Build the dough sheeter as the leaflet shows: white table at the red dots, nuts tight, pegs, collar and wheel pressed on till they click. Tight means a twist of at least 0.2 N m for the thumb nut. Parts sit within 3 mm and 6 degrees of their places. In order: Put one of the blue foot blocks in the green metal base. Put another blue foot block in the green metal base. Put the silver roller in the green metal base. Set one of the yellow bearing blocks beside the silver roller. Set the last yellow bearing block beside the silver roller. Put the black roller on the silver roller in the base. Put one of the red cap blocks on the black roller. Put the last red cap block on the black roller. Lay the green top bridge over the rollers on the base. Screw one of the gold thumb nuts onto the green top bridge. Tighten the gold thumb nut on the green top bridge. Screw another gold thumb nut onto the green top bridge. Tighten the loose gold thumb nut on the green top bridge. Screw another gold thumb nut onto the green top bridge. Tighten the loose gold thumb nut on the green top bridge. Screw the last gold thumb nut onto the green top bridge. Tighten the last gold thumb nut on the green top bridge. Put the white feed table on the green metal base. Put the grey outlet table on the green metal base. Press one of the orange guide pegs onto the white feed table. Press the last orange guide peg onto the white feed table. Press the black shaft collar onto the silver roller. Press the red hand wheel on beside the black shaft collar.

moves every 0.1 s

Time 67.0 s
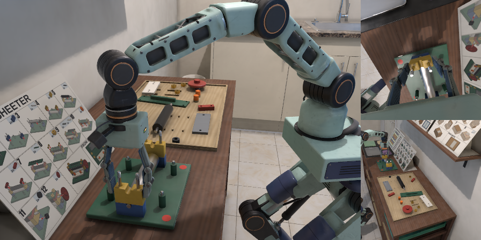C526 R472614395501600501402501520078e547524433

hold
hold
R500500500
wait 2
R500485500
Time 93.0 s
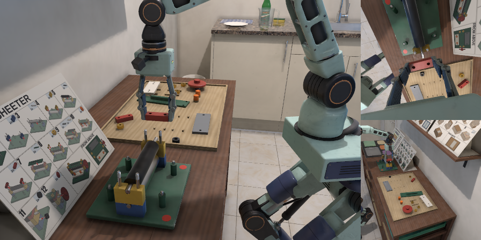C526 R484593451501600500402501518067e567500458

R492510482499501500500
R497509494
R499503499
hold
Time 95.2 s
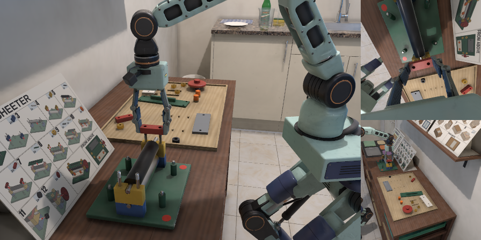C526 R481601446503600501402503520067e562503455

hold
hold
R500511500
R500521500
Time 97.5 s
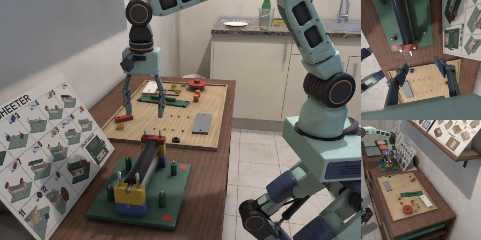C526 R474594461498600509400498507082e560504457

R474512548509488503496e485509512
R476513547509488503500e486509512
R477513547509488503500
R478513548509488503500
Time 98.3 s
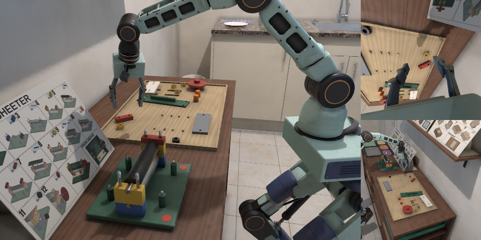C526 R454605503485594532405495471078e547514467

R483513549510489501500
R483514548510489501500
R485516544509490501500
R490518530507493501500
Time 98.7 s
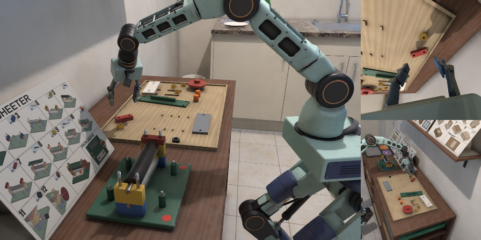C526 R447611523479588542410500455078e542520472

R494519515504497501500
R498512505
R499504501
hold
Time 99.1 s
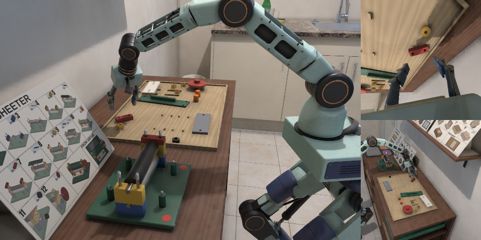C526 R445616527477587544412501453078e539523473

hold
R501510498
R501520497
R501526498
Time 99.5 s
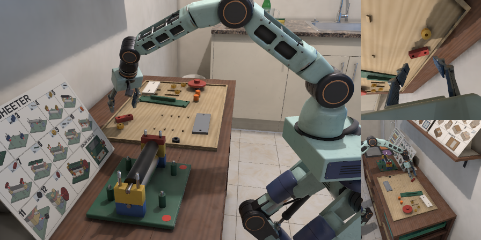C526 R445620526477587544412500453078e538524472

R501525499
R500520499500500501500
R500514499
R501508500
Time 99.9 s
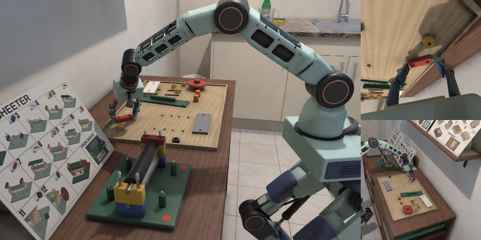C526 R445629526477587544412500453078e536527472

hold
hold
R499499500500499500476
hold
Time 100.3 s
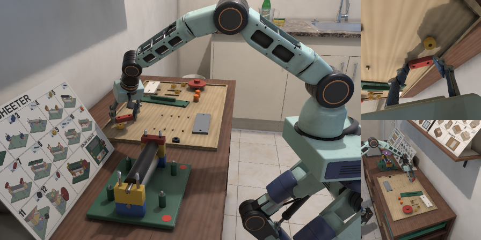C526 R445630526476587544412500453075e536528472

R500500500500500500500
hold
hold
R500500500
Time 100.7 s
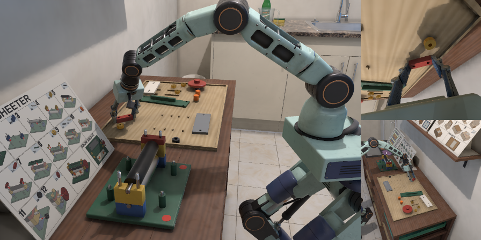C526 R445630526476587544412500453067e536528472

hold
hold
R501486496500498499500
R502474489499494497500
R505472472497486493500
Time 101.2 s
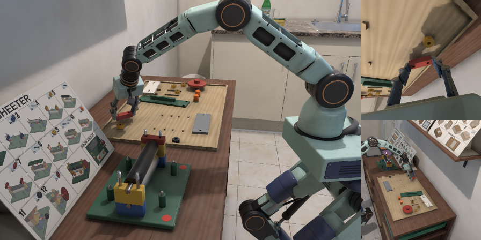C526 R446624524476587543414501449067e538524472

R508481458496479489500
R510485449496475488500
R511486447495473489500
R511487447495472490500
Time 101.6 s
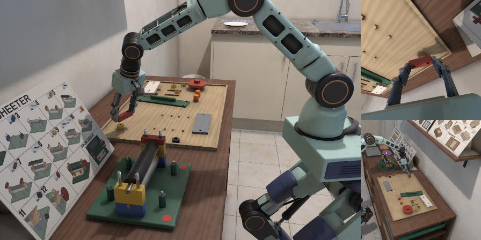C526 R449617506477592531434509425067e546516472

R510488447494472491500e512489507
R510488447494472492500e510491508
R510488447494471493500
R510487446494471494500
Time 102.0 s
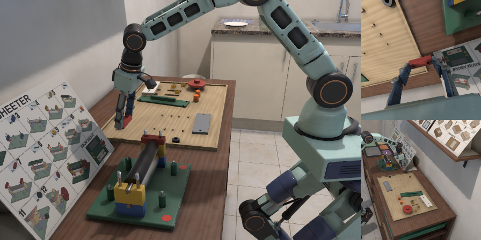C526 R454612484479597514472508404067e551511474

R510488447494471496500
R510487446494470497500
R510487447494471498500
R509487447493471500500
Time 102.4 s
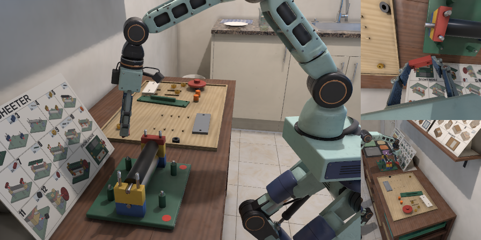C526 R459605457482598496522500402067e554509475

R510488448493472501500
R511487447493471502500
R510487448493471503500
R509487447492471505500
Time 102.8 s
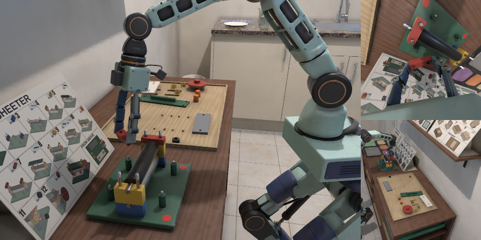C526 R464600435485597479561492421067e555508476

R509487446492472506500
R510487446492472507500
R510487448492473508500e494506506
R510488450492474509500
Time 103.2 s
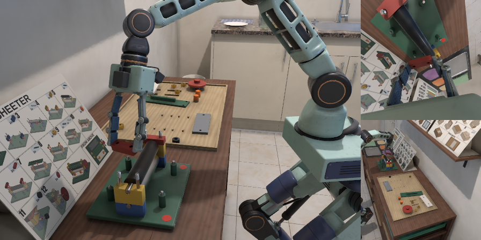C526 R468594412488592462588493454067e553509477

R509491452492475510500
R506502466494483507500
R503511482496491504500
R501510493
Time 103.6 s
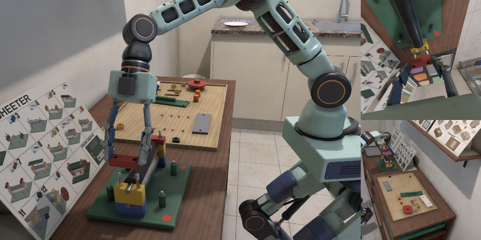C526 R471593397490587452598499479067e549513478

hold
R501500500500500500500
hold
hold
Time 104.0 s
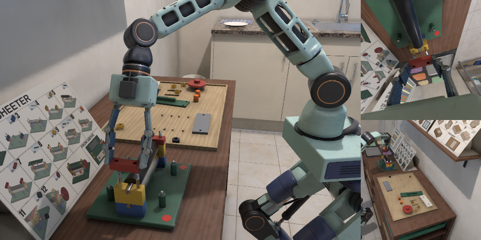C526 R471595396490586451598500480067e549513478

R501504501
R503507502499499499500
R503508501
R501506500
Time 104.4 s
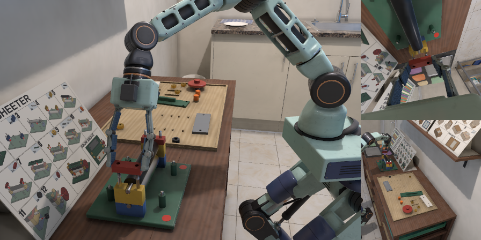C526 R472597397491586450598499481067e549514479

R500505500
R500505501
R500503501
hold
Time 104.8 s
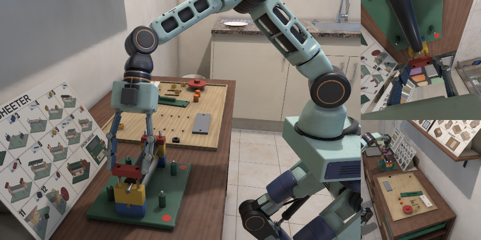C526 R472599396491586450598499481067e548514479

hold
R500512501
R500522501
R500522501
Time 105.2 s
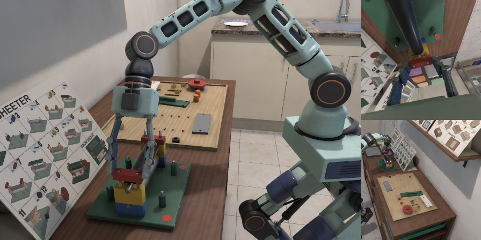C526 R472602396491586450598499481068e547516480

R500517501
R500508501
hold
hold
